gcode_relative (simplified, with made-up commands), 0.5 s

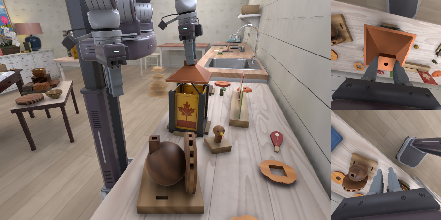R 96 -439 243, 1 0 -100, -61 80 -1, 18. L 315 -217 283, 14 -3 -99, 24 97 1, 41. Base. Camera 275 -907 406, -8 90 -43, 100 8 -3

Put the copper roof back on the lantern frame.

T2 G91 G1 X0.8 Y0.7 Z-5.8 A0.0 B0.0 C0.0 S30.8
